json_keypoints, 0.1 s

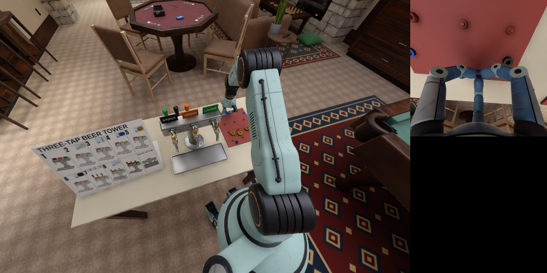R 513 -260 26, 0 0 -100, 58 82 0, 10, tips 0 -13 133, 12 6 132, -11 7 132. Base. Camera 33 176 741, 46 -26 -85, -49 -87 0
{"arm": {"points": [513.1, -259.9, 146.0, 504.2, -272.2, 26.0, 521.4, -247.8, 25.9], "thumb": [0.0, -12.6, 132.5], "index": [11.6, 6.3, 132.4], "middle": [-11.1, 6.6, 132.5]}, "base": [0.0, 0.0, 0.000]}

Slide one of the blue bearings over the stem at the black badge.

{"arm": {"points": [513.2, -256.2, 189.1, 507.1, -264.6, 69.1, 518.8, -248.3, 69.1], "thumb": [0.0, -10.6, 131.3], "index": [8.9, 4.7, 130.3], "middle": [-8.7, 4.9, 130.6]}}
